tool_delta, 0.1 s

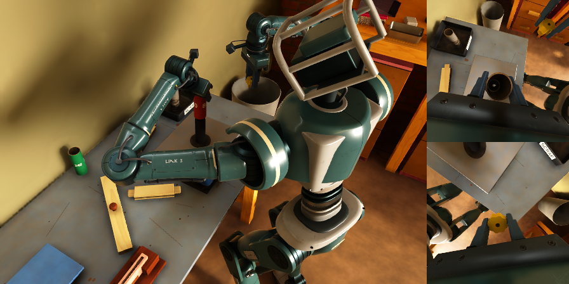R 147 694 994, -1 100 0, -36 0 93, 37. L -25 686 898, 28 81 51, 87 0 -49, 41. Base. Camera 991, 1 71 71, 100 -2 0

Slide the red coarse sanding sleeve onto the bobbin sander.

R500500500500500500465 L498499502500500500499 B500500500
